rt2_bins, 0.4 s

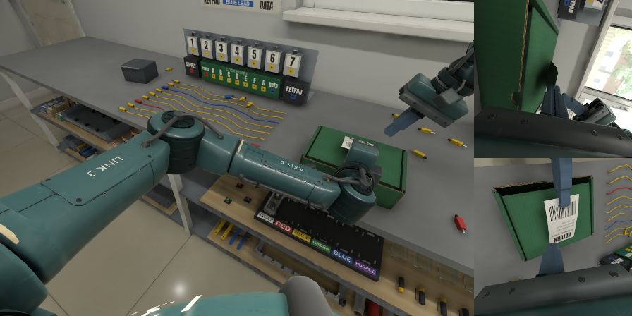R 624 -229 140, 11 36 -93, 23 90 37, 0. L 562 -158 109, 94 -27 -21, 20 -6 98, 0. Base. Head 15 43. Camera 109 21 448, 71 19 -68, 26 -97 0

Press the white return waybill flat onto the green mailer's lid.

0 136 154 95 128 128 128 255 125 129 117 128 128 128 255 128 128 128 128 128
